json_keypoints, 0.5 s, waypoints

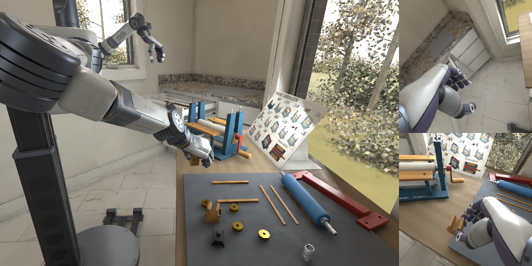R 382 -342 919, 13 48 -87, 96 -27 0, 30, tips 21 27 124, 22 68 125, 4 76 126, -12 76 122, -27 78 109. L 471 350 1219, 0 0 -100, -98 -20 0, 42, tips 15 -18 125, 21 -75 125, 4 -76 125, -12 -76 122, -27 -78 109. Base. Camera 68 -921 1258, 46 82 -35, 88 -48 4
{"right": {"points": [365.8, -400.0, 1022.4, 357.9, -335.5, 918.5, 406.0, -348.8, 918.6], "thumb": [20.6, 26.9, 123.8], "index": [22.0, 67.8, 125.3], "middle": [3.9, 75.7, 125.5], "ring": [-12.1, 75.6, 122.0], "little": [-27.4, 77.9, 109.1]}, "left": {"points": [471.4, 349.8, 1339.5, 440.8, 343.6, 1219.5, 501.7, 356.0, 1219.5], "thumb": [15.2, -18.4, 124.6], "index": [21.1, -75.2, 125.2], "middle": [4.3, -75.8, 125.3], "ring": [-12.4, -75.9, 121.7], "little": [-27.4, -78.0, 108.8]}, "base": [0.0, 0.0, 0.000]}

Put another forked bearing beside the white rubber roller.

{"right": {"points": [328.7, -366.7, 1053.2, 328.1, -304.1, 949.4, 361.8, -313.3, 949.4], "thumb": [21.1, 30.8, 123.0], "index": [21.7, 63.1, 124.3], "middle": [4.0, 75.7, 124.8], "ring": [-12.1, 76.1, 122.0], "little": [-27.3, 77.9, 109.1]}, "left": {"points": [471.4, 349.7, 1339.5, 440.8, 343.4, 1219.6, 501.9, 355.9, 1219.5], "thumb": [15.6, -17.6, 124.2], "index": [20.8, -74.6, 125.8], "ring": [-12.4, -75.7, 121.7]}, "base": [0.0, 0.1, 0.000]}
